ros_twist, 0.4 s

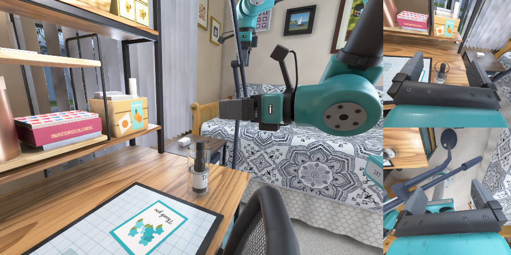R 610 -256 266, 0 0 -100, 0 -100 0, 94. L 582 115 133, 96 -26 -11, -26 -97 -1, 94. Camera 532 526 189, 34 -90 -26, -93 -36 2

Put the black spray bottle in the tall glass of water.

finished: true
